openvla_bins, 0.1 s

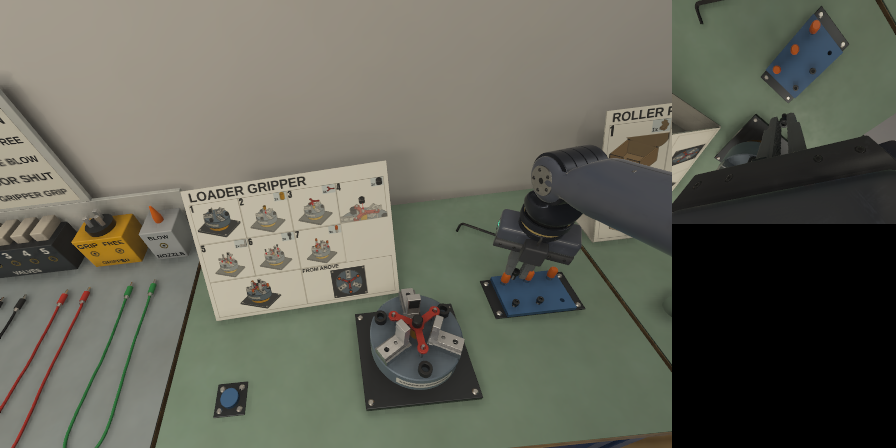R 326 81 609, 10 65 75, 90 26 -34, 12. Base. Camera 683, -10 -68 -72

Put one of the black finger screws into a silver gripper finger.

111 126 124 128 118 117 1 128 128 128
